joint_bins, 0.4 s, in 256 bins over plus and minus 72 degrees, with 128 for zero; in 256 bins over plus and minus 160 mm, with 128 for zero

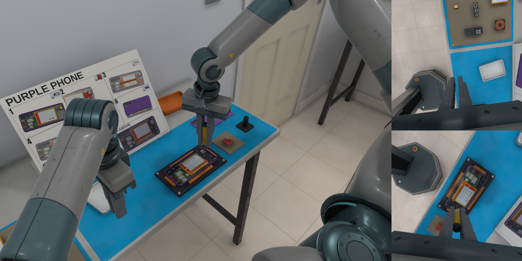R joints 135 -4 -134 100 -38 50 132, 527 56 931, 0 0 -100, 92 39 0, 14. L joints 104 69 -83 119 -76 104 -38, 476 391 976, 0 0 -100, 100 0 0, 9. Torso joints 584. Base. Camera 83 537 1545, 53 -53 -66, -70 -71 0

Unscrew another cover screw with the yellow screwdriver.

123 132 133 128 118 131 106 0 128 128 128 128 128 128 128 19 128 128 128 128
